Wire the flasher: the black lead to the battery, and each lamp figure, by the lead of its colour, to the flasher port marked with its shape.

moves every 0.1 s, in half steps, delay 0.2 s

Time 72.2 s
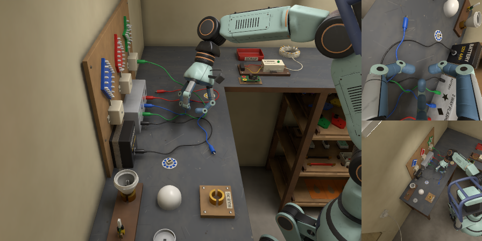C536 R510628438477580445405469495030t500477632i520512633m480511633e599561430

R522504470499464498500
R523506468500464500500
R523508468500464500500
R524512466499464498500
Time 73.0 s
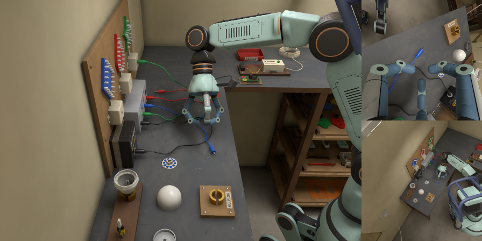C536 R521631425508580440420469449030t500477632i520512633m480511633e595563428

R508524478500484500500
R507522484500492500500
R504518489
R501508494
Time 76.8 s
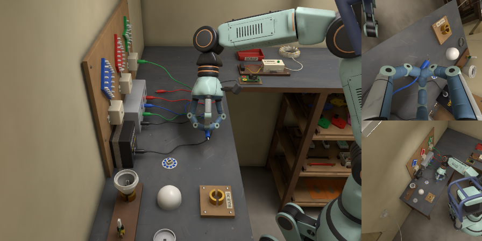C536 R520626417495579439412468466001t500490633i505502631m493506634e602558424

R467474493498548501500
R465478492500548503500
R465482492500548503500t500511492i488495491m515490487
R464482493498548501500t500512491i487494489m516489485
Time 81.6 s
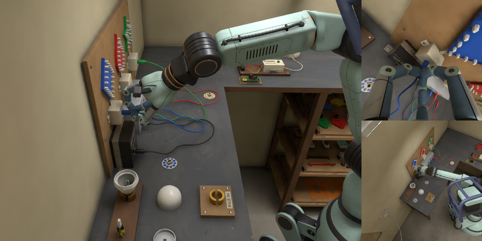C536 R471608411430570513482465592000t500490633i505502630m493506634e601557414

R506498498t500493500m491505501
R510492500t500499499m497502501
R515484503
R526478510t500501500
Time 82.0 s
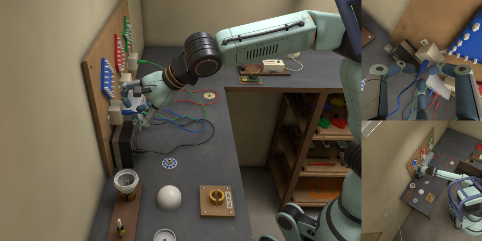C536 R471608411430570513482465592029t500476633i519511632m480511632e601557414

R533476519
R540476534502498499500
R546480548500496497500
R550484565500494497500
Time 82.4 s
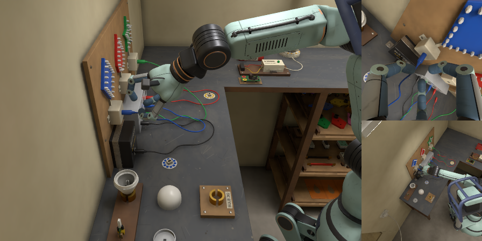C536 R476603414430570513482465592030t500477633i520512633m480511633e607555415

R548488579500492497500
R540494591499492496500
R528498596499492496500
R516500597502492496500
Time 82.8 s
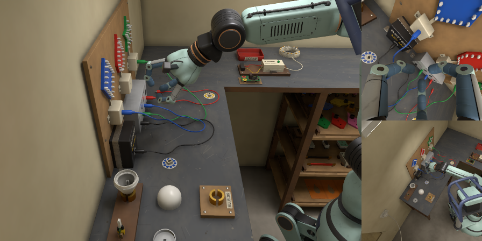C536 R487600427430571510477465591030t500477633i520512633m480511633e617552417

R508502599502492496500
R505504599501492494500
R503504600501490494500
R503504600502490496500
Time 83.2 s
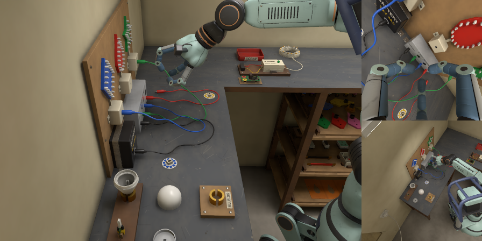C536 R491600449432573505470466589030t500477633i520512633m480511633e617552419

R503506600502492496500
R503506600502492496500
R503506600500490497500
R502510598500490497500
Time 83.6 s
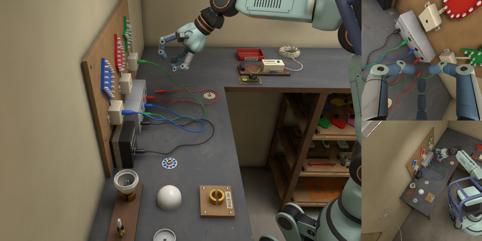C536 R492601471435576501463467587030t500477633i520512633m480511633e608556425

R499520595502492496500
R492546576502492496500
R484572554500492497500
R478586523500494497500
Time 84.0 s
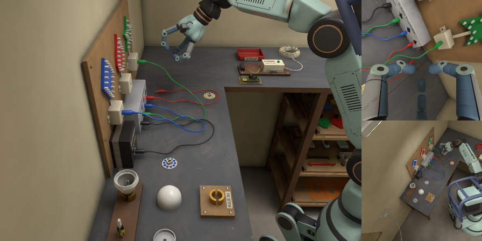C536 R493603492437578496455468584030t500477633i520512633m480511633e598565438

R477590500502494499500
R477584488502494499500
R480576488500496497500
R484562490
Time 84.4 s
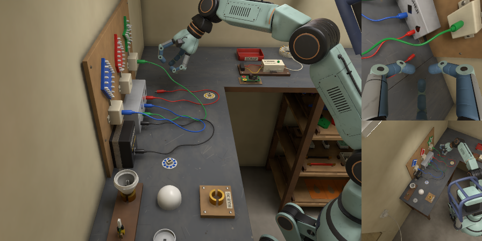C536 R488621498439579493450469581030t500477633i520512633m480511633e591573445

R488550492500498500500
R492534493500498500500
R495520497
R497508500
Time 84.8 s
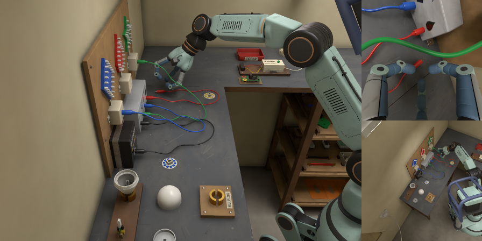C536 R485636496440580491447469579030t500477633i520512633m480511633e588576446

hold
R500500500
hold
Rt500505500i496497500m504497500
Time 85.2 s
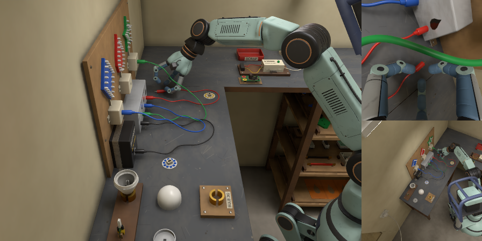C536 R484638496440580491447469579030t500477633i520512633m480511633e587576446

R500508497502502499500
R501516494502504499500i496497500m504497500
R499520496t500504500i496498500m505498500
R500520500i496498500m505498500
R500516500t500504500i496498500m505498500
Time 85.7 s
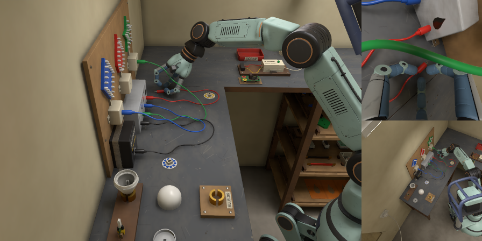C536 R484641495441580493448469580020t500482633i516509633m484509633e588576445

R500508500t500504500i496498500m504497500
R500506500t500504500i496498500m504497500
Rt500504500i496498500m504497500
R500504500t500505500i498499500m505497500
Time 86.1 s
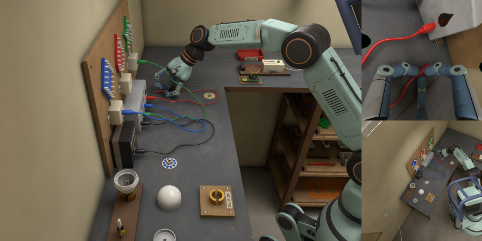C536 R484644495441580492448469580010t500487633i512507633m489506633e587576446

Rt500502499i497498498m503498498
Rt500503497i495497497m505497496
Rm504496495
Ri496498498
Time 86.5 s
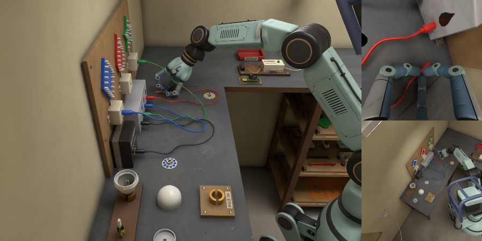C536 R484644495440580493448469580005t500489633i509505632m492505633e587576446

R500502500i497499499
R500500500
R500498500i499500500
R502494499
R506486498t500504497i498499500m506496495
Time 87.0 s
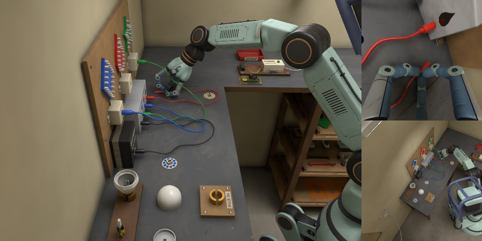C536 R484644495441580492448469580005t500488633i508505631m491505633e587576446

R512478498t500505496m506495494
R514472499i497498499m507495494
R519464498500502500500t500506496i494496495m508495493
R522456498t500507496i494496495m509494493
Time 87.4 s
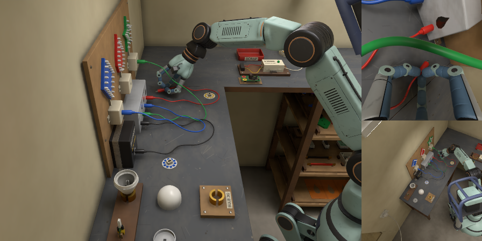C536 R486640495440580493448469580004t500489632i507504631m492505633e588575445

R526448497498504501500
R529442497500504503500t500507496i493497496m510493493
R533434497501504502500t500508495i493497495m510493491
R535428495500506500500i492496495m511492491
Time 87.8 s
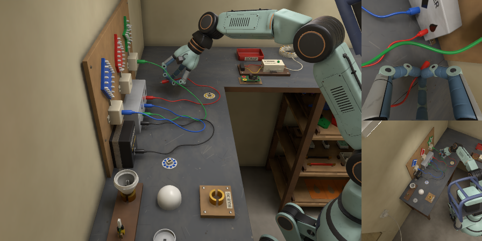C536 R491630494440579494450469581001t500490632i506503630m493506632e593570442

R538422493498506501500t500509494i491496494m512491490
R541416487498506501500
R532416467498508501500
R517426445500508503500t500510493i491495493m513491489
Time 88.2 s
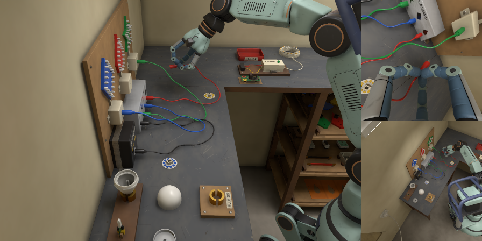C536 R499613493438579496454468583001t500490632i506503630m493506633e600563437

R500448423501508502500
R483472409500508500500
R470492401498508501500
R461502403500508503500
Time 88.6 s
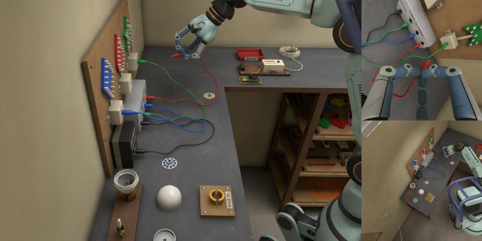C536 R502599480437578501460467586001t500490633i506503630m493506633e609556427

R453510412500506503500
R443520420498506501500
R438528439498506501500
R438530455500504503500
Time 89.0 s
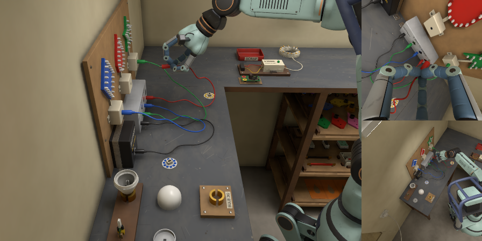C536 R492600459436577504466467588001t500490633i506503630m493506633e612554421

R446528471500502503500i490495492m514490488
R457524481i490495493m513491489
R470518488
R482510494
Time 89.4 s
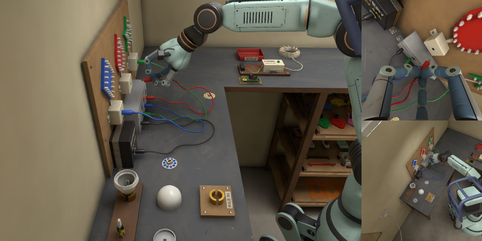C536 R480606450435576506469467589001t500490633i506503630m493506633e605557422

R493504498
hold
R500500500500502500500
hold
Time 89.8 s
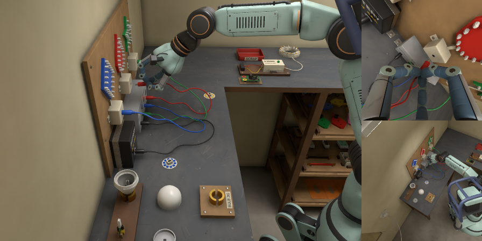C536 R476608449435576506469467589001t500490633i505502630m493506633e601558422

hold
hold
R497500500499500506500
R496500498499500511500
R497498497500502513500
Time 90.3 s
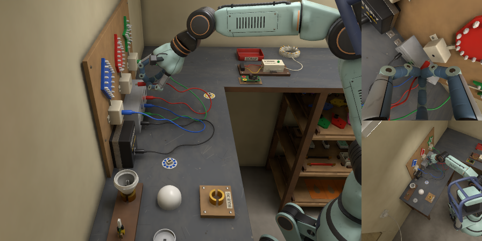C536 R476608449435576506470467589001t500490633i505502630m493506633e601558422

R497498497502502512500
R493500498501502507500
R489500499
R487500500
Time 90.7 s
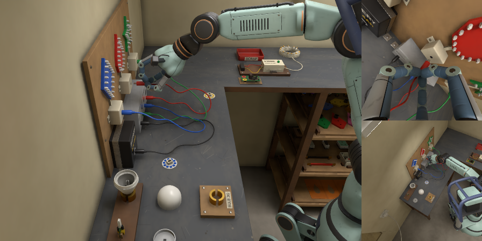C536 R475608448429570507474464590001t500490633i505502630m493506633e603557422

R488502502
R490502500
R489500499
R487500500t500511492i489494491m515490487
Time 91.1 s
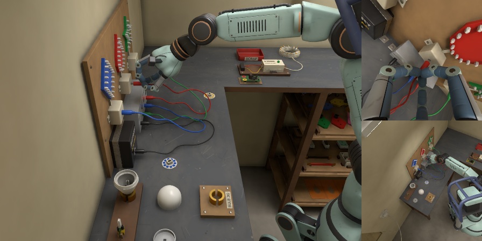C536 R473608448428569507474464590001t500490633i505502630m493506633e602558422

R484502500t500513491i487493490m517489485
R483502501t500514490i486493488m518488483
R483502501
R486500501500500503500
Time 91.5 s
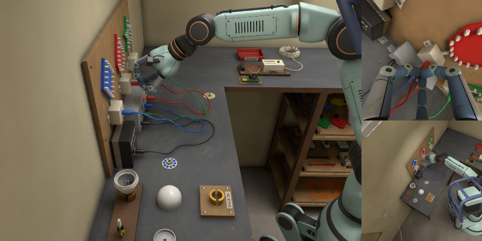C536 R471608448428569507474464590001t500490633i505502630m492505633e600559422

hold
hold
R493502501i487493489
R498502501t500504500i497499500m508494495
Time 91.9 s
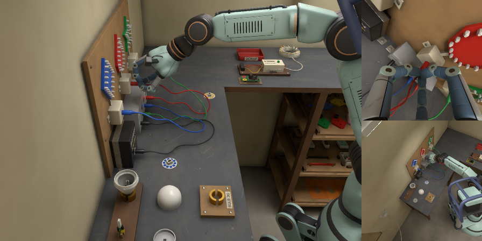C536 R470608448428569507474464590001t500490633i505502630m492505634e599559422

R498502501500500500500t500479511i520512513m484508509
R498502501t500462514i537522516m465519513
R498504501t500458511i540524514m459523512
R500502500t500473504i533520507m471516505
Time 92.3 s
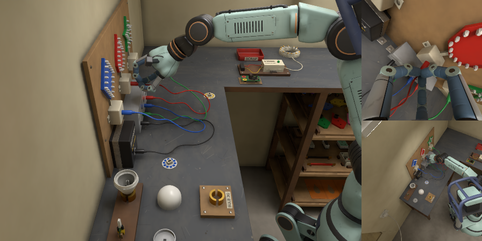C536 R471608449428569507474464590003t500488635i506503632m492506635e600559422

R506492501t500489500i529517504m488507500
R508484501t500498500i530517503
R518476501i531517501
R531472501i513507500
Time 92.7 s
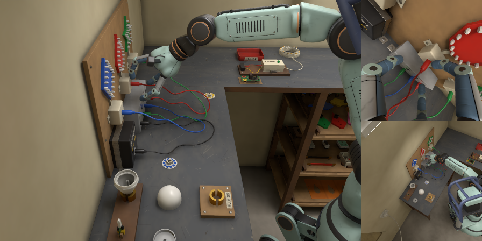C536 R473607449428569507474464590079t500448647i532519645m454526646e602558422

R551466500i496498500
R564464500i490494501
R577462500
R584462499i495497500
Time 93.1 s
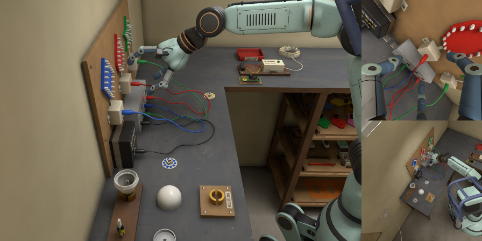C536 R479602449428569507474464590096t500448647i554531646m454526646e608555421

R581464499
R571468499
R557476501
R544482501
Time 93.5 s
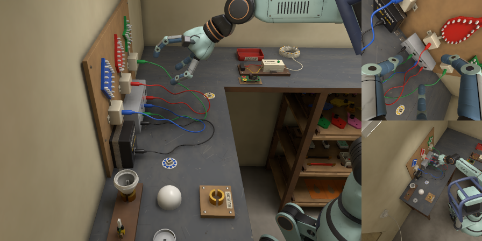C536 R497593449428569507475464590089t500448647i546526647m454526646e624550416

R531486501
R520490499
R508496501
hold
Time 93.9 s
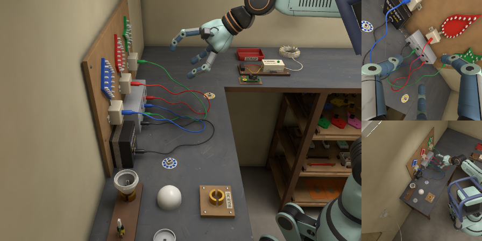C536 R507589449428569507474464590089t500448647i545526646m454526646e633549413

hold
R500500500
hold
hold
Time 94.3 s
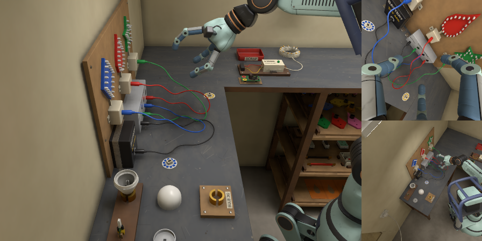C536 R508588449428569507474464590089t500448647i545526646m454526646e634549412

hold
hold
hold
hold
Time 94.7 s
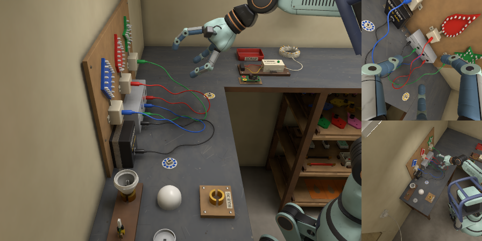C536 R508588449428569507474464590089t500448647i545526646m454526646e634549412

hold
hold
hold
hold
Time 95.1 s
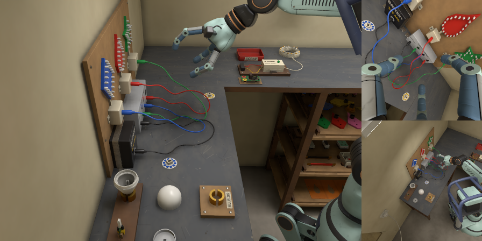C536 R508588449428569507474464590089t500448647i545526646m454526646e634549412

done
